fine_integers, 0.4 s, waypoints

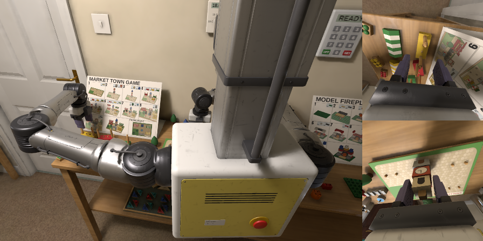R 379 35 119, 0 0 -100, -18 -98 0, 45. L 484 601 99, 0 0 -100, 96 -26 0, 54. Base. Camera -351 141 676, 83 -3 -56, -2 -100 1
37902,3483,11886,31271,-2906,-35,4533,48408,60147,9863,24960,19069,-65,5381,0,0,0

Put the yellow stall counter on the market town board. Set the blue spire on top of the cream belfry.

38211,3551,14733,31253,-2913,-11,6033,48415,60145,9875,24960,19068,-62,5381,2,1,0
